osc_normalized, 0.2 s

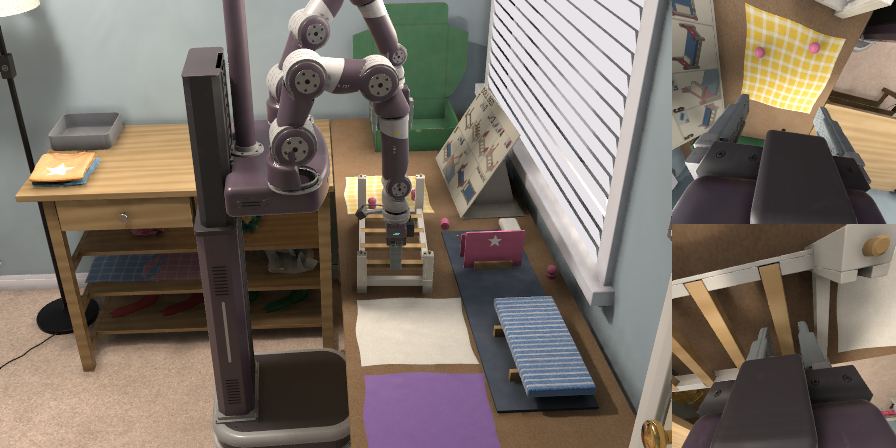R 309 -174 817, 1 0 -100, -11 -99 0, 40. L 362 286 993, 0 -1 -100, -100 -1 0, 94. Base. Camera 50 -1794 1876, 6 86 -50, 100 -8 -2

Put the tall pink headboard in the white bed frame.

[0.006, 0.001, 0.123, 0.000, 0.000, 0.000, 0.15, 0.000, 0.000, 0.000, 0.000, 0.000, 0.000, -1.00, 0.000, 0.000, 0.000]
